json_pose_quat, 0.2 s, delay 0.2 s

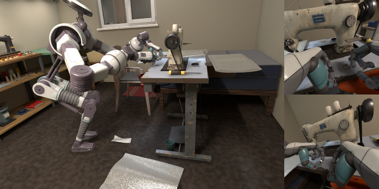R 703 -137 797, 34 70 -63, 94 -30 17, 3, tips 24 41 133, 26 76 135, 9 54 92. L 758 -72 780, -11 -40 -91, -95 30 -2, 7, tips 24 -39 133, 27 -77 135, 9 -55 79. Base. Camera 522 -1602 1132, 6 92 -39, 99 -10 -8
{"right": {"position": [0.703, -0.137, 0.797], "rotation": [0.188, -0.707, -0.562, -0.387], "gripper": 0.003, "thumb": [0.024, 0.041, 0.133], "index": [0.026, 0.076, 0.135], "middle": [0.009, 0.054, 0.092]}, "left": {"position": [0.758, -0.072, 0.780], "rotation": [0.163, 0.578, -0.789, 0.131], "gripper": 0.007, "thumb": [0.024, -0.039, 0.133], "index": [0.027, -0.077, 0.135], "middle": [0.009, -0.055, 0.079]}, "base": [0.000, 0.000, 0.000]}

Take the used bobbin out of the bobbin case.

{"right": {"thumb": [0.024, 0.041, 0.134], "middle": [0.009, 0.055, 0.092]}, "left": {"position": [0.753, -0.069, 0.773], "rotation": [0.075, 0.587, -0.801, 0.087], "gripper": 0.000, "thumb": [0.026, -0.048, 0.130], "index": [0.028, -0.069, 0.131]}}
